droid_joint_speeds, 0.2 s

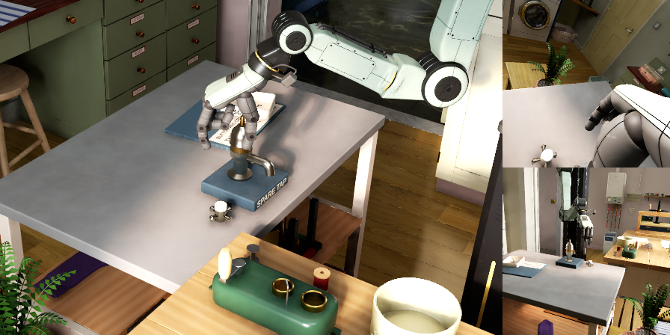R joints -52 3 113 -3 -79 8, 381 404 175, -4 2 -100, 72 70 -1, 40, tips 19 15 149, 20 96 150, 8 52 89, -13 49 80. Torso joints 830. Base. Camera -598 1517 1029, 54 -66 -52, -76 -65 5

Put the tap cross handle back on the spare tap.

[-0.23, -0.04, -0.54, -0.27, 0.54, 0.32, 0.65, 0.000, 0.000, 0.000, 0.000, 0.000, 0.000, 0.000, 0.000, 0.000, 0.000, 0.000, 0.000, 0.000, 0.000, 0.000, 0.00]
